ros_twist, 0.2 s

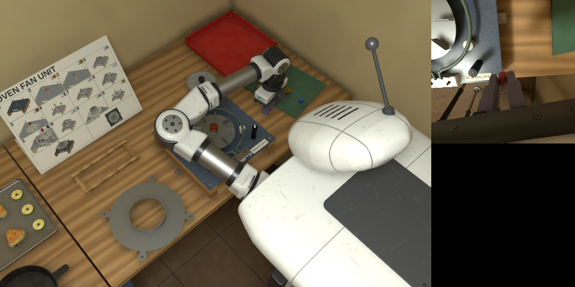R 550 -247 167, 1 -1 -100, 16 -99 1, 15. Base. Camera -26 486 1311, 42 -37 -83, -66 -75 0

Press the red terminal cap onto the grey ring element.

twist: {linear: {x: -0.050, y: 0.215, z: 0.040}, angular: {x: 0.02, y: 0.01, z: -0.21}}
gripper: {position: 0.000}
cmd_vel: {linear: {x: 0.000, y: 0.000}, angular: {z: 0.00}}
